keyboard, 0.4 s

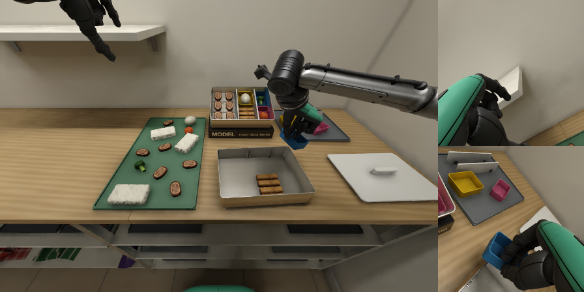R 220 282 361, 0 100 1, 92 -1 38, 0, tips 15 39 124, 24 53 125, 6 52 126, -10 41 60, -21 40 54. L -222 39 380, 0 82 57, 1 57 -82, 48, tips 15 -4 124, 15 -90 125, 6 -44 74, -10 -40 66, -22 -39 59. Base. Head 0 34. Camera 400, 0 67 74, 100 0 0

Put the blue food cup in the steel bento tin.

R> a22 f11 s25 e14
